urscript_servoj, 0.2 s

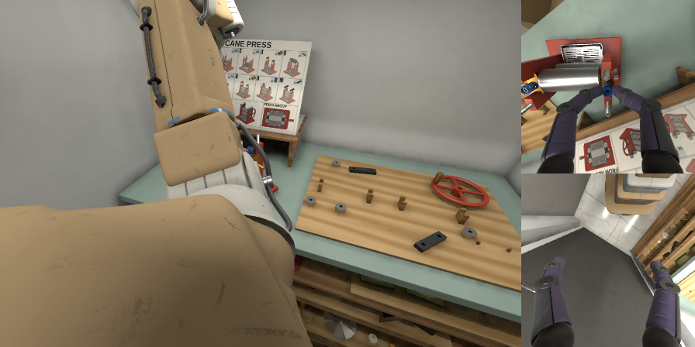R joints 161 17 -127 96 -77 61 64, 347 -216 298, 0 0 -100, 0 100 0, 126, tips 0 -74 146, 0 74 147. L joints 19 135 -69 68 -64 57 -8, 29 733 188, 1 -1 -100, -56 83 -1, 11, tips 0 13 146, 0 -14 146. Torso joints 394. Base. Head 80 36. Camera 45 89 479, 14 79 -59, 99 -17 0
servoj([2.8040, 0.2939, -2.2125, 1.6738, -1.3404, 1.0710, 1.1257]) # right
rq_move(0) # right
set_thumb([0.000, -0.074, 0.146]) # right
set_index([0.000, 0.074, 0.147]) # right
servoj([0.3281, 2.3563, -1.1960, 1.1951, -1.1089, 0.9903, -0.1334]) # left
rq_move(234) # left
set_thumb([0.000, 0.013, 0.146]) # left
set_index([0.000, -0.014, 0.146]) # left
set_torso([0.394])
set_base([0.000, 0.000, 0.0000])
set_head([1.3989, 0.6316])

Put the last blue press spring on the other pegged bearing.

servoj([0.3500, 2.3564, -1.1938, 1.2126, -1.1083, 0.9624, -0.1227]) # left
rq_move(255) # left
set_thumb([0.000, 0.008, 0.144]) # left
set_index([0.000, -0.007, 0.144]) # left
set_base([0.000, 0.000, -0.0001])
